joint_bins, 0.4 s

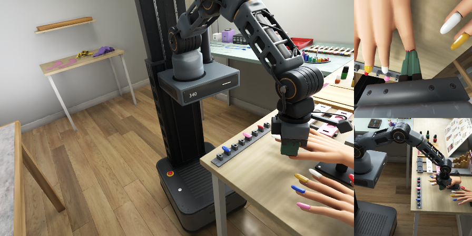R joints -1 55 75 0 49 -47, 618 6 870, 1 0 -100, 74 -67 1, 0. Torso joints 531. Base. Camera 913 -390 1271, -81 28 -51, 41 90 -15

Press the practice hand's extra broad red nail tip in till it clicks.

128 121 127 128 136 128 0 128 128 128 128
